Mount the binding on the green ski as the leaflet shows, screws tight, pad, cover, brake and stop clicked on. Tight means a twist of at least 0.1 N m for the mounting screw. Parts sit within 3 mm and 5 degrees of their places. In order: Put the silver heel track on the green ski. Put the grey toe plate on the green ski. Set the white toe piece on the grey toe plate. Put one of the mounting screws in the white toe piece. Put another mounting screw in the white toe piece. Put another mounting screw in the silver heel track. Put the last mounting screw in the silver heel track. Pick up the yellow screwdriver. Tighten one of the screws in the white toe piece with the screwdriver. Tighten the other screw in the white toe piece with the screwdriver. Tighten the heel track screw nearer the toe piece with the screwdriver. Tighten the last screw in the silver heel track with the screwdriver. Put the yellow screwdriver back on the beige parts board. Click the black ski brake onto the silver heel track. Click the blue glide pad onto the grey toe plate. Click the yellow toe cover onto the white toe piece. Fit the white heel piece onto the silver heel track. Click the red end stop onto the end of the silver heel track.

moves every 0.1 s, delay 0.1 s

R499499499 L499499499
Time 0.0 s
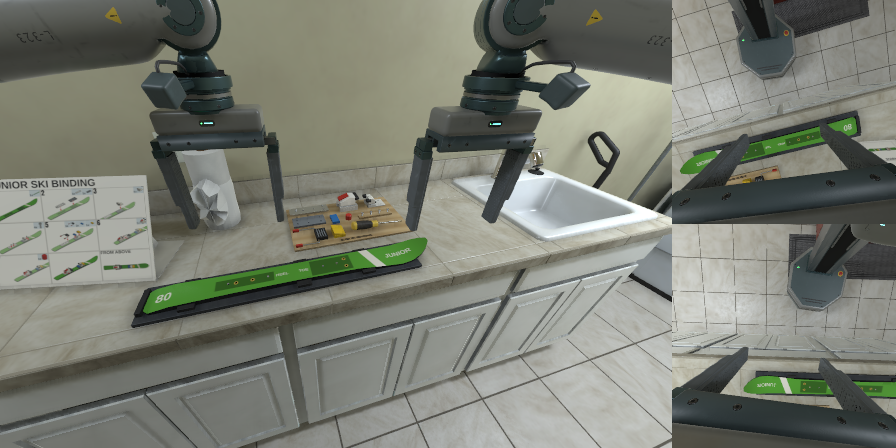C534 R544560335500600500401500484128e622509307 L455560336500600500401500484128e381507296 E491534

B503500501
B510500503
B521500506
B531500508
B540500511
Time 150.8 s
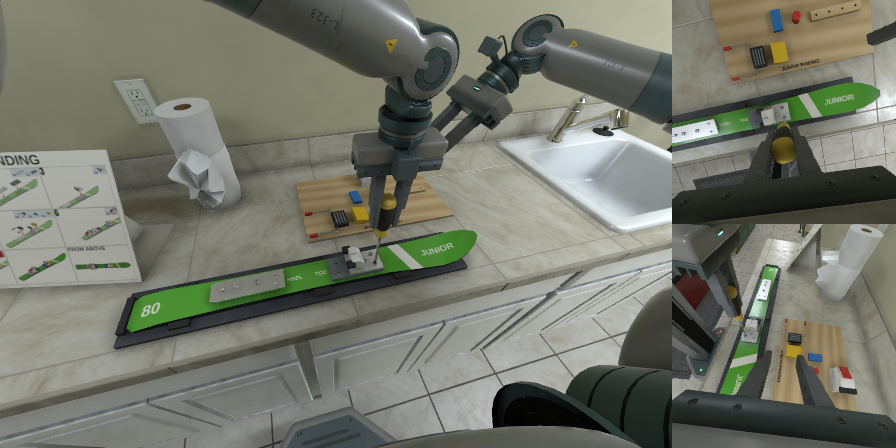C546 R541578374436575484476500597044e633539316 L518588332500600501600500507029e444489302 E486546

L498501499500581501500e486534523
L498501499500581501500
L498501499500581501500
L498501499499581501500
L498501500499581501500e493533516
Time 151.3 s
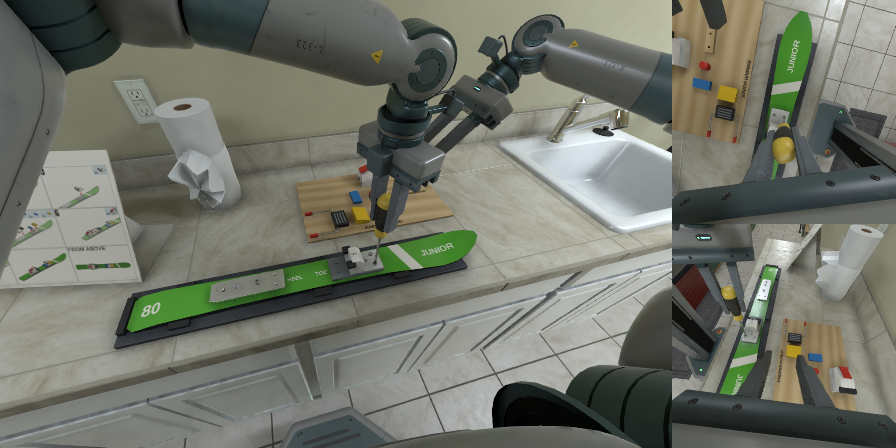C546 R541578374436575484476500597044e633539315 L518588332500600501559501419029e437502311 E486546

L498501500499580501500
L498501499499579501500
L498501499500576501500e496521509
L498501499500572501500
L498501499500572501500e499517507
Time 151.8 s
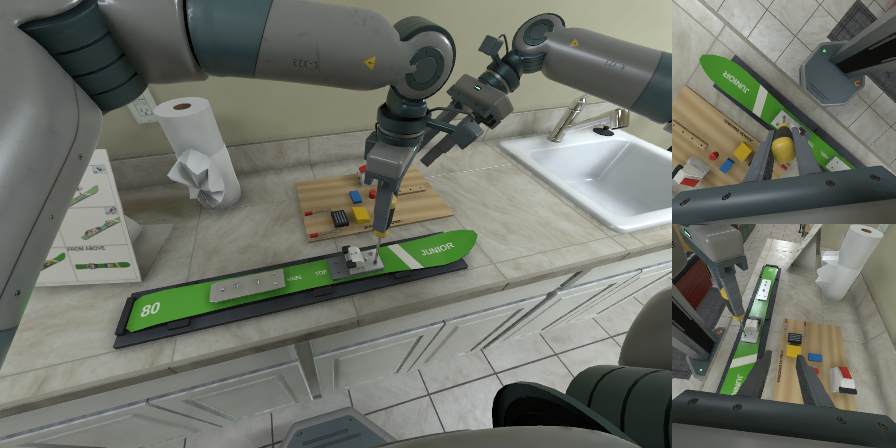C546 R541578374436575484476500597044e633539315 L518588332500600501446501416029e434513316 E486546

L498501499500573501500
L499501499500575501500
L499501499500576501500
L499501499500577501500
L499501499500577501500e502522507
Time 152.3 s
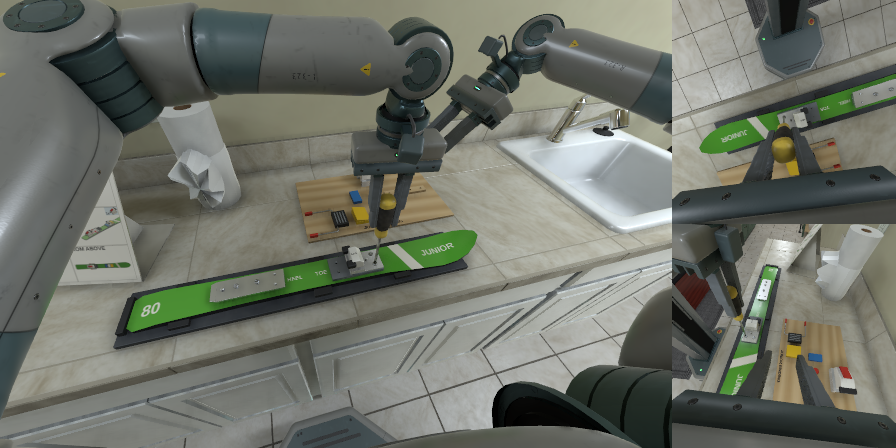C546 R541578374436575484476500597044e633539315 L518588332501600501400501502029e433520319 E486546

L498501499500565501500
L498501498500542501500
hold
hold
hold
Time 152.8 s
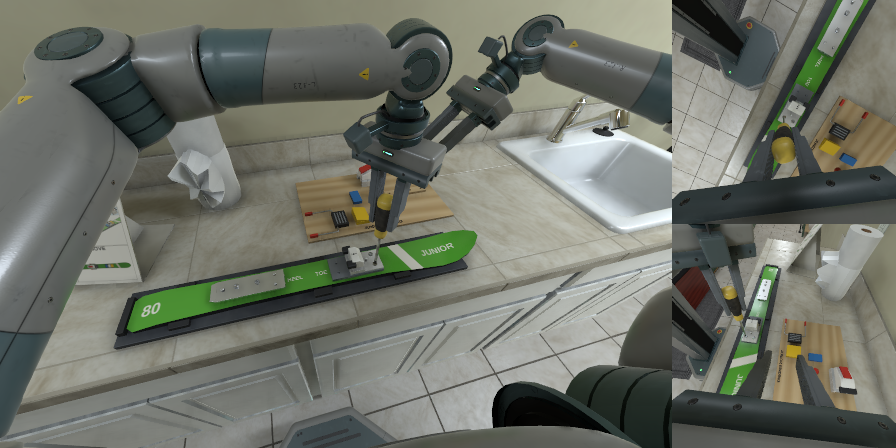C546 R541578374436575484476500597044e633539315 L518589332501600501423500564029e433526321 E486546

hold
L498499499
L498496499500497501500
L498495499499478501500
L498494499500454501500
L498495498500436500500
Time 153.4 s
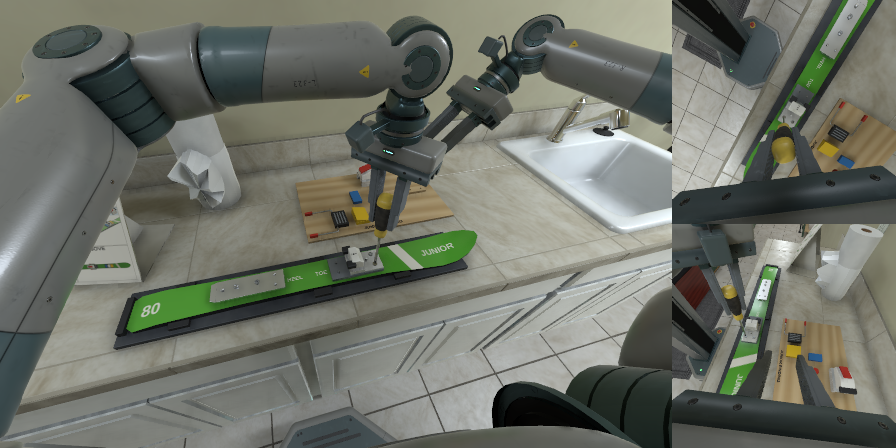C546 R541578374436575484476500597044e633539315 L518588332500600500417500556029e433525320 E486546

L499496498501427500500e501479493
L499497498500425499500e501478492
L499498499500424499500
L499499499500423499500
L499499499500422499500
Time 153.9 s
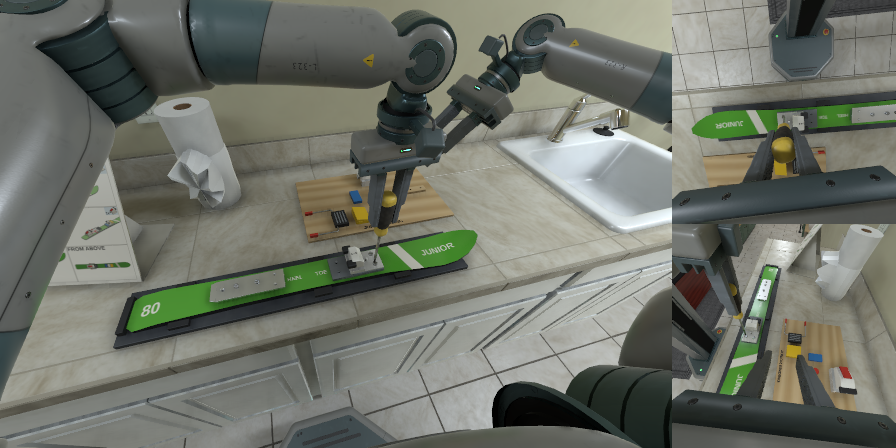C546 R541578374436575484476500597044e633539315 L518587332500600500409500459029e434517318 E486546

L499499499500421500500e506476490
L499498498500420500500
L499498498500420500500
L499498498501420500500
L499499498501420500500e510472485
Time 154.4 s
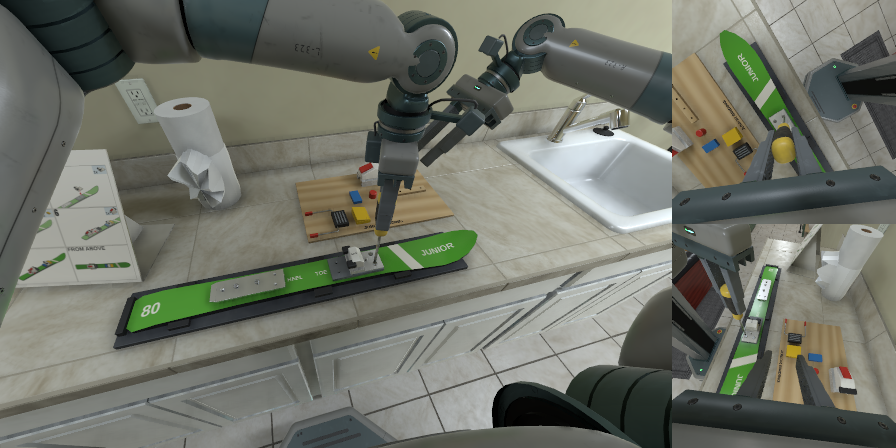C546 R541578374436575484476500597044e633539315 L517587332499600500485500401029e435507313 E486546

L499499498501420500500
L499499498501420499500
L499499498501420499500
L499499499500420500500e519471479
L499498499500420500500
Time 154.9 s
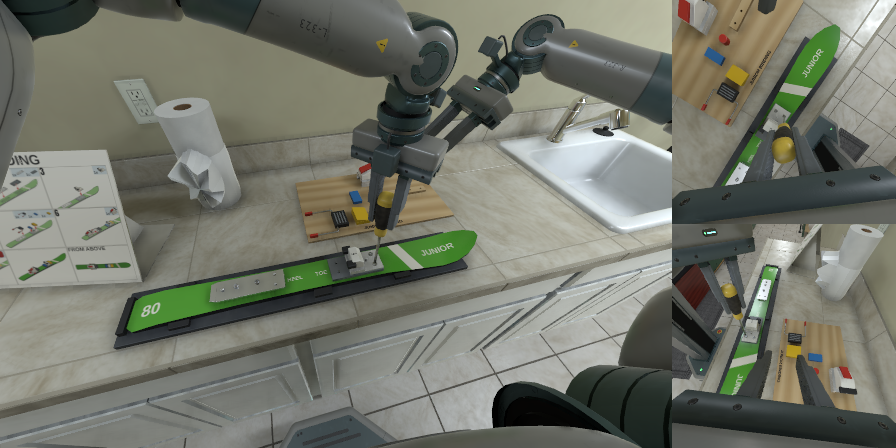C546 R541578374436575484476500597044e633539315 L517587332500600500588500453029e440495307 E486546

L500498499500420500500
L500498499501420500500
L500501499501424500500
L499504499500429500500
L499506499500446500500e515495492
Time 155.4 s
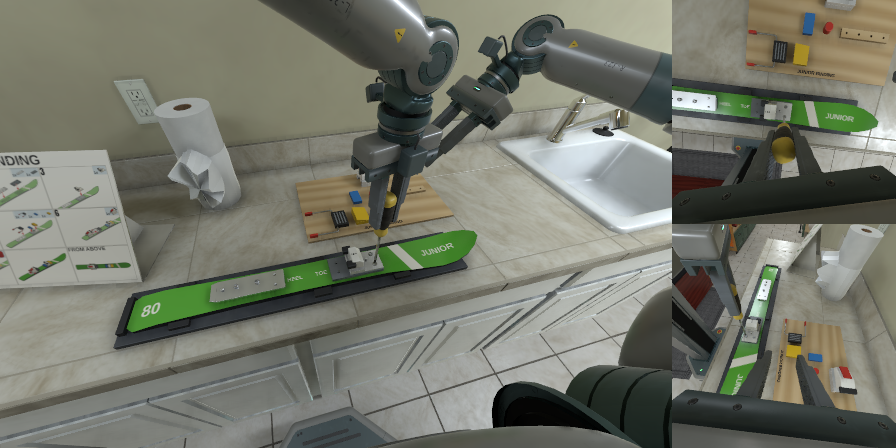C546 R541578374436575484476500597044e633539315 L518587332500600500581500558029e449483296 E486546

L499504499500489500500e498509508
L498502498500532501500
L498501499500564500500
L497501499499576500500
L497501499499580500500
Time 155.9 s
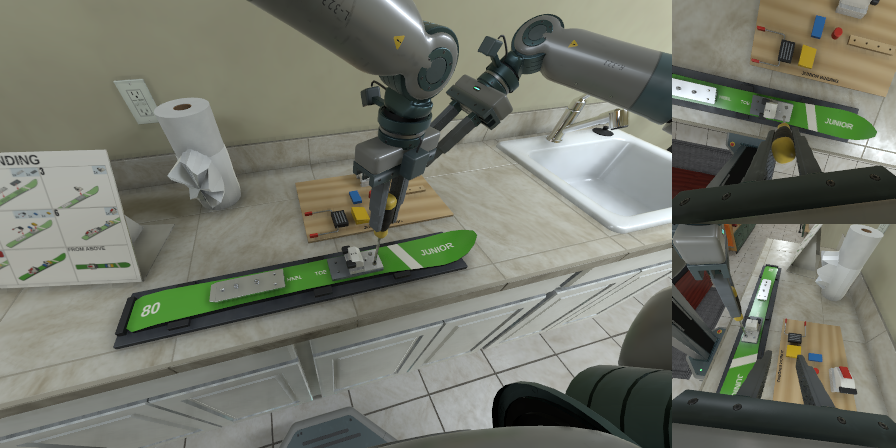C546 R541578374436575484476500597044e633539316 L518588332500600501587500549029e448484298 E486546

L498501499500581501500
L498501499500581501500
L498501499500581501500e485534523
L497501499499581500500
L497501500499581500500
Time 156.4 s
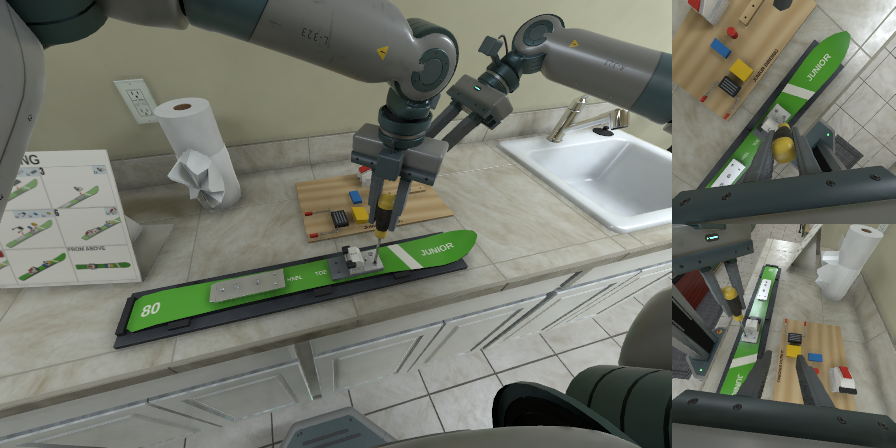C546 R541578374436575484476500597044e633539316 L518588332499600501583501444029e440497308 E486546

L498501499499581501500
L498501499500581501500e493532516
L498501499500581501500
L498501499500580501500
L498501499499576501500e498524511
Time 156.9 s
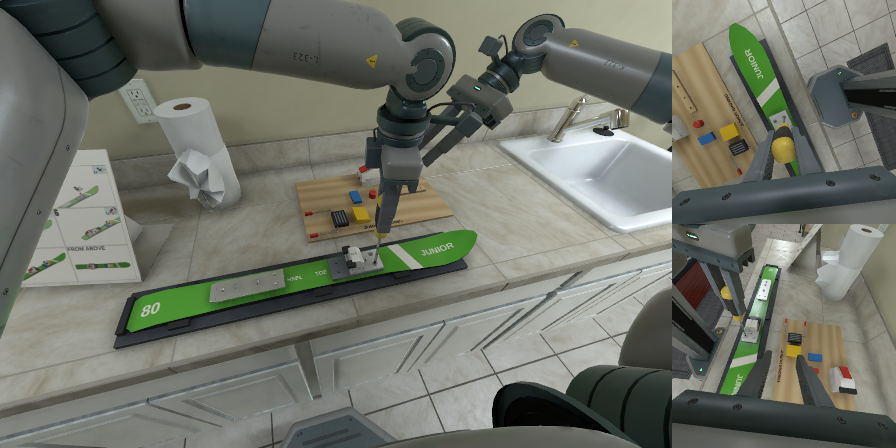C546 R541578374436575484476500597044e633539315 L518588332500600501485501401029e435508314 E486546

L498501500499572501500e499519508
L498501499499571501500
L499501499500573501500
L499501499500576501500e501524509
L499501499500577501500
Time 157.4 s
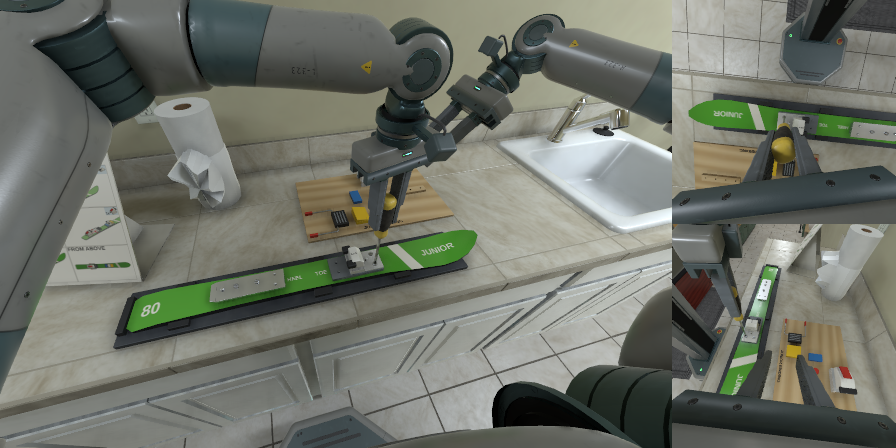C546 R541578374436575484476500597044e633539315 L518588332501600501413501451029e433516318 E486546

L499501499500577501500
L499501498500577501500
L498501498500564501500
L498501499500542501500
L498501499
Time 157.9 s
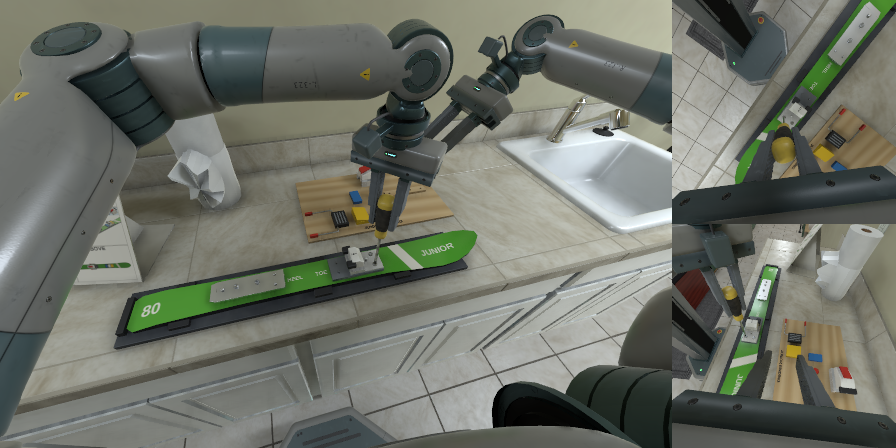C546 R541578374436575484476500597044e633539315 L518589332501600501418500557029e433525320 E486546

hold
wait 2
L498499499
L498496499500497501500
L498495499500478500500e502490497
L498494499500454500500
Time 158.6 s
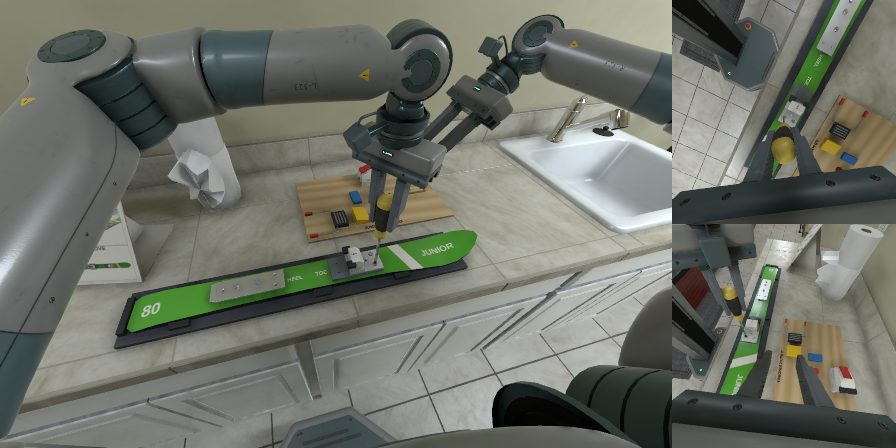C546 R541578374436575484476500597044e633539315 L518589332501600501424500565029e433526321 E486546

L498495499500436500500
L499496498500427500500
L499497498500425500500
L499498499500424499500e503480493
L499499499500423499500
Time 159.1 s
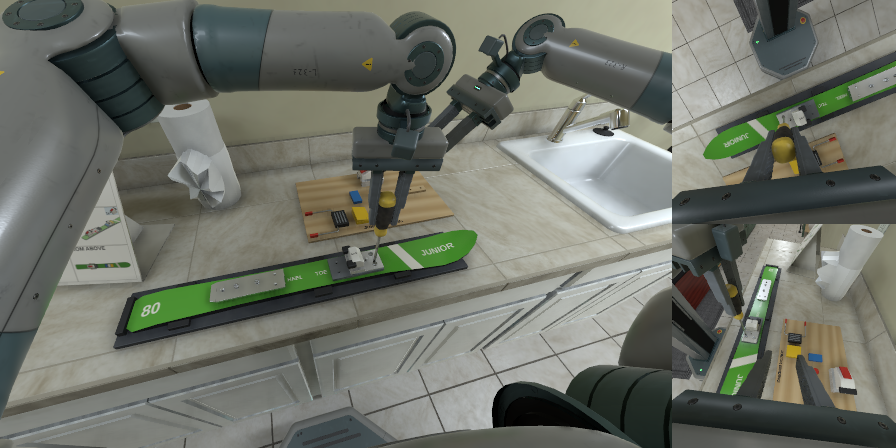C546 R541578374436575484476500597044e633539315 L518587332500600501400500490029e434519318 E486546

L499499499500422499500e504475490
L499499498500421499500
L499498498500420500500
L499498498500420500500
L499498498500420500500
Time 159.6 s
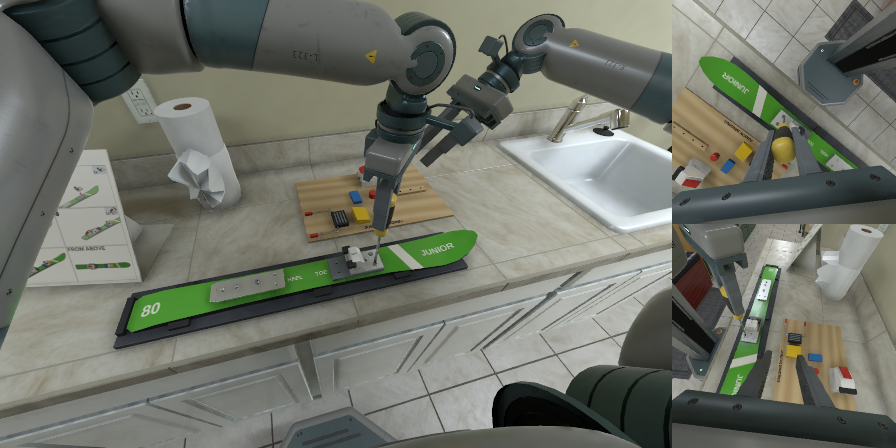C546 R541578374436575484476500597044e633539315 L518587332500600500453500412029e435509314 E486546

L499499498501420500500e511472485
L499499498501420500500
L499499498501420500500
L499498498500420499500e517471480
L499498499500420499500
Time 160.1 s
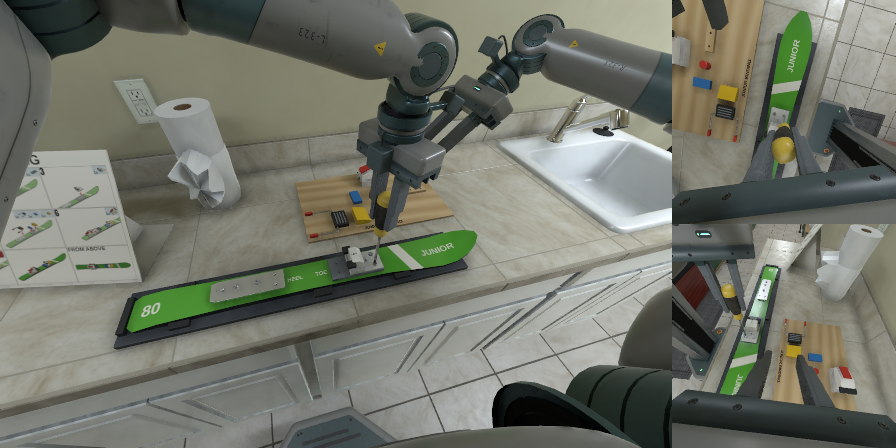C546 R541578374436575484476500597044e633539315 L518587332499600500568501427029e439497308 E486546

L499498499500420500500
L499498499500420500500
L500499499500420500500
L500501499501424500500
L499504499501429500500
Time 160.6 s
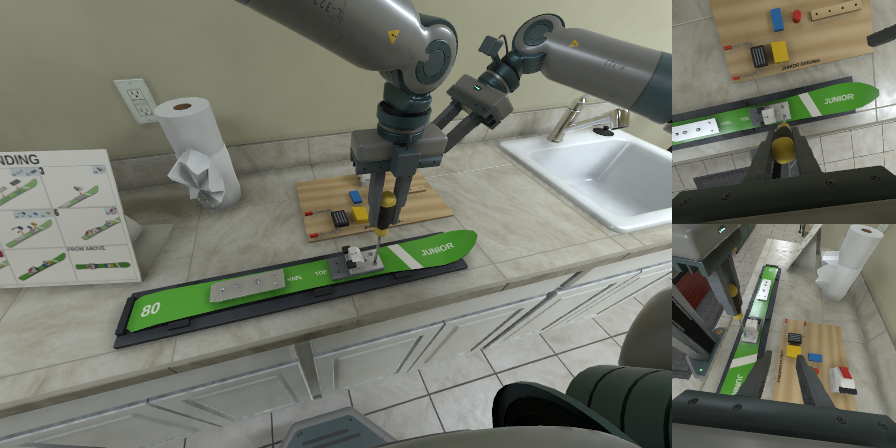C546 R541578374436575484476500597044e633539315 L518587332500600500596500529029e447485298 E486546

L499506499500446500500e517493491
L499504499500486500500e501507506
L498502499500527501500e486519520
L498501498500557501500
L498501499499569500500
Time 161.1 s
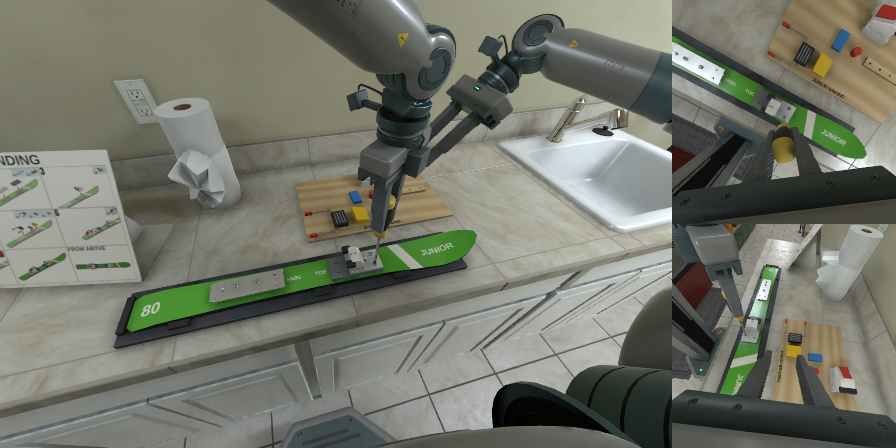C546 R541578374436575484476500597044e633539316 L518588332500600500567500574029e451482295 E486546

L497501499499573500500
L498501499499574500500
L498501498500574500500e483531524
L498501499500574501500
L498501499500574501500
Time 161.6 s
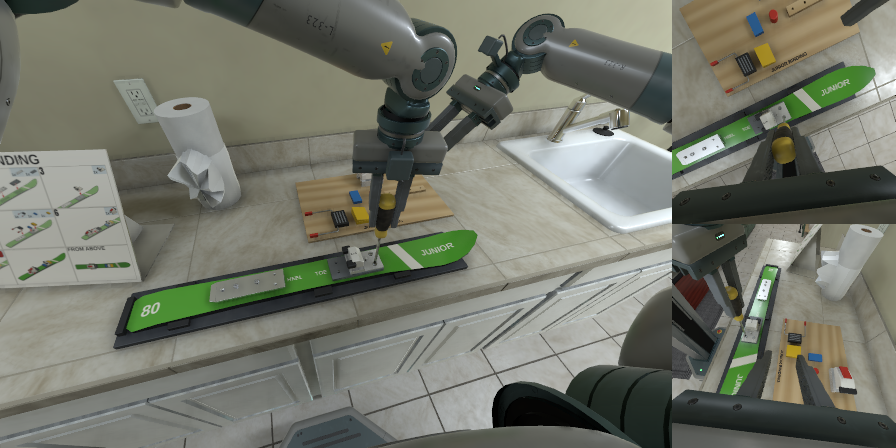C546 R541578374436575484476500597044e633539315 L518588332500600500599500486029e442493305 E486546

L498501499499574501500
L497501499499574500500
L497501499499574500500e490531517
L498501499500573500500
L498501499500573501500
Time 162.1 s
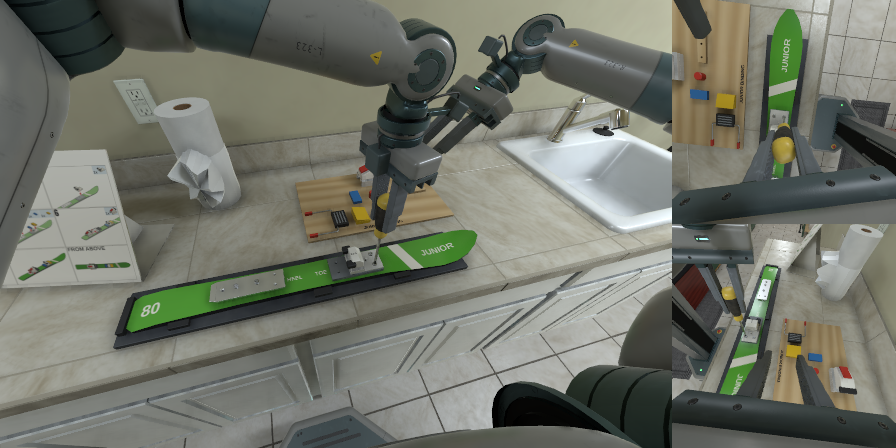C546 R541578374436575484476500597044e633539315 L518589332500600501539501408029e436504312 E486546

L499501499500573501500
L498501499499570501500
L498501499499560501500
L498501499499548501500e499517507
L498501499500540501500
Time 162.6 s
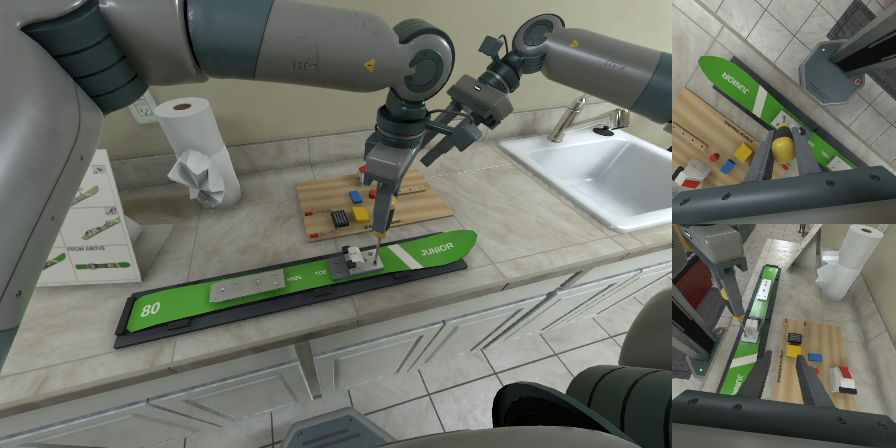C546 R541578374436575484476500597044e633539315 L518589332500600501446501416029e434514316 E486546

L498501499500536501500
L498501499500535501500
L498501499500535501500
L498501499499535501500
L499501499500535501500
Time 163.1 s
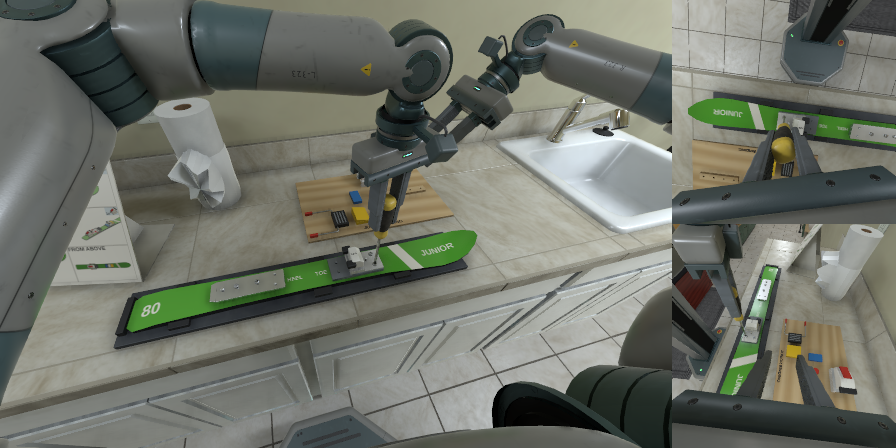C546 R541578374436575484476500597044e633539315 L518589332501600501411501454029e433518318 E486546

L499501499500535501500e503506502
L499501498500535501500
L498501498500535501500e502504501
L498501498500535501500
L498501499500535501500
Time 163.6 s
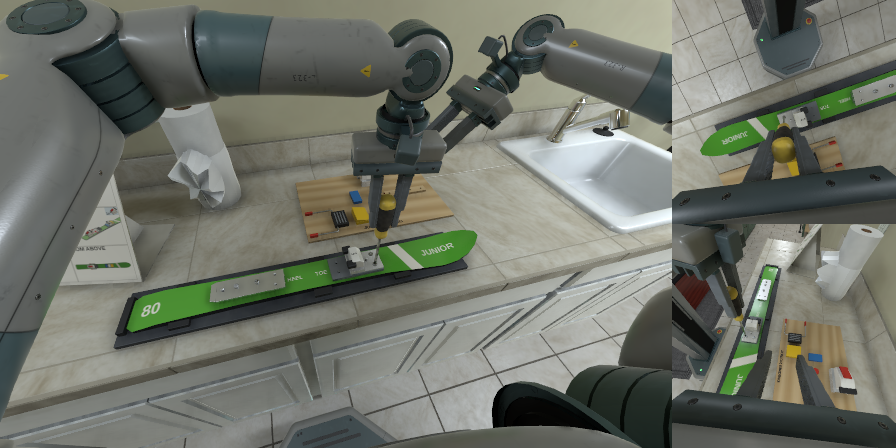C546 R541578374436575484476500597044e633539315 L518589332501600501400501500029e433521319 E486546

L498501499499533501500
L498501499499527501500
L499499498500492500500
L499499498
hold
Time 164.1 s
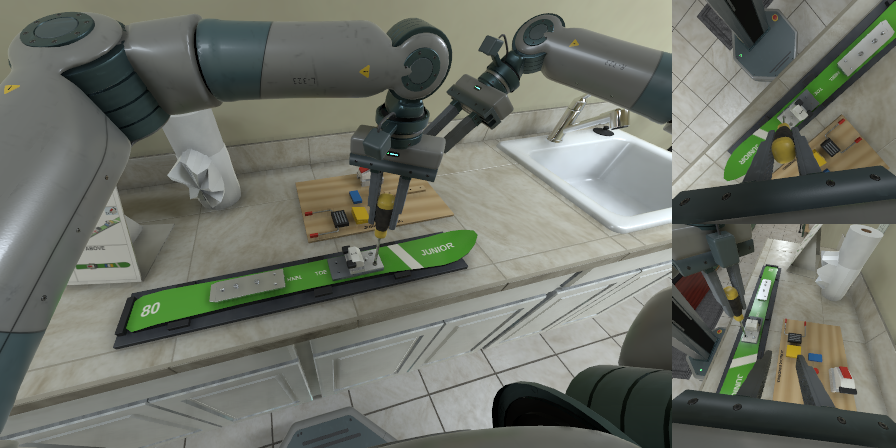C546 R541578374436575484476500597044e633539315 L518588332501600500406501534029e433523320 E486546

hold
hold
L499499499500506500500
L499498499500510500500
L499496498500511500500
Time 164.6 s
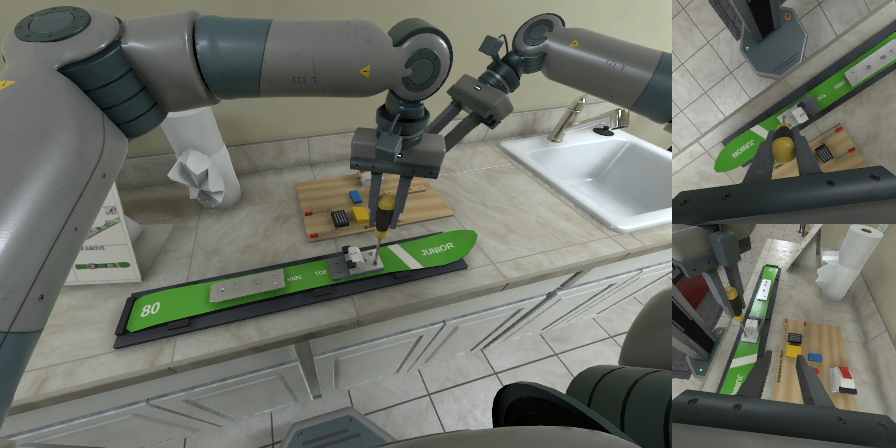C546 R541578374436575484476500597044e633539315 L518588332501600501402501522029e433522319 E486546

L499494498
L499491498
L499488498
L499481499
L497474498501497500500
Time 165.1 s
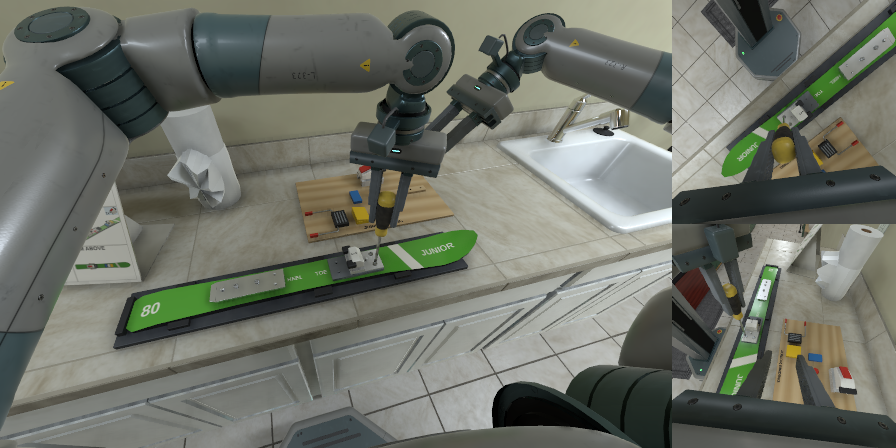C546 R541578374436575484476500597044e633539315 L518586332501600501405501531029e433522319 E486546

L488469497500483500500e491477491
L477467494500466500500
L469472493500449500500
L465480492500439500500
L465488491500433500500e471472484
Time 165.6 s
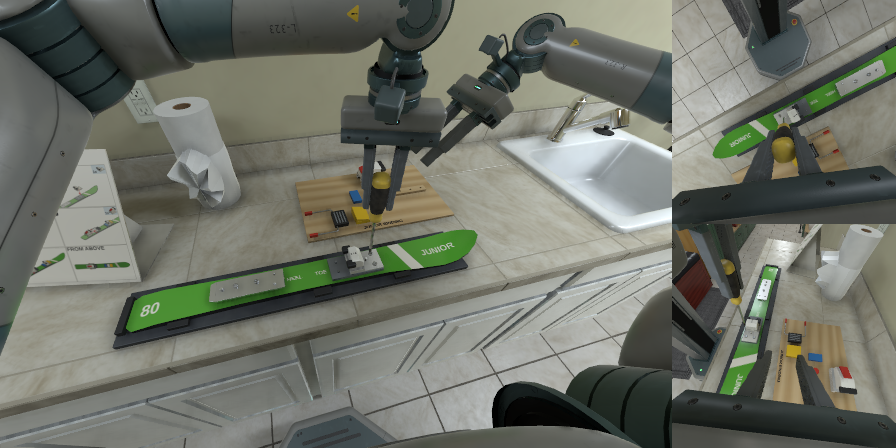C546 R541578374436575484476500597044e633539315 L512575331501600501400501502029e428512315 E486546

L465492492500431500500e471472482
L465494492500430500500e472471480
L465496491500430500500e473473479
L465497491500430500500e473473478
L465499491500430499500e475474476
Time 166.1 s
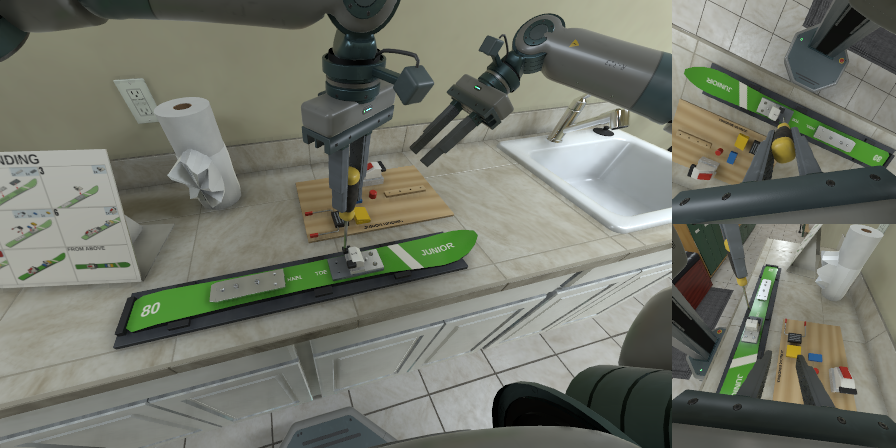C546 R541578374436575484476500597044e633539315 L500572329499600501433501426029e416500308 E486546

L465500492500430499500e476474475
L465501492500430499500e478474474
L465501492500430500500e481474473
L465502492500430500500e483474472
L465504491500430500500e485475471
